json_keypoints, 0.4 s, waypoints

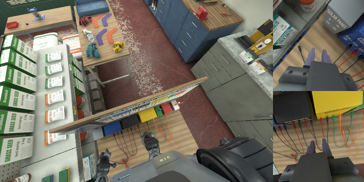R 126 -69 218, 18 0 -98, 0 -100 0, 26. L 107 314 108, 31 18 -93, 51 -86 0, 26. Base. Camera 213 -19 1060, 34 -12 -93, -33 -94 0
{"right": {"points": [103.6, -69.1, 335.5, 125.8, -46.0, 217.6, 125.8, -92.0, 217.5]}, "left": {"points": [69.0, 291.7, 220.0, 118.3, 294.0, 108.2, 94.9, 333.5, 108.1]}, "base": [0.0, 0.0, 0.000]}

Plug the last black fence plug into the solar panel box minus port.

{"right": {"points": [103.5, -68.9, 335.5, 125.7, -45.9, 217.5, 125.7, -91.8, 217.5]}, "left": {"points": [16.5, 346.4, 195.7, 62.1, 365.9, 84.0, 25.9, 394.2, 83.6]}}
